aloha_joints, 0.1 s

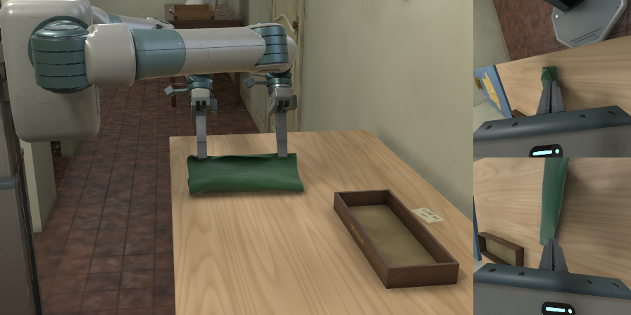R joints 90 -10 -108 62 -86 102 -99, 603 44 84, -9 -47 -88, 15 87 -48, 2. L joints 76 54 -97 134 85 -47 67, 391 83 84, -11 -61 -78, 13 77 -62, 2. Torso joints 698. Base. Camera 109 -1337 605, 24 91 -34, 97 -26 0
[1.322, 0.934, -1.692, 2.347, 1.488, -0.819, 1.164, 0.02, 1.564, -0.172, -1.878, 1.090, -1.503, 1.788, -1.725, 0.02, 0.698, 0.000, 0.000, 0.000]

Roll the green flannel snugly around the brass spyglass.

[1.207, 1.003, -1.724, 2.250, 1.608, -0.661, 0.862, 0.02, 1.489, -0.293, -1.953, 0.888, -1.543, 1.811, -1.804, 0.03, 0.699, 0.000, 0.000, 0.000]
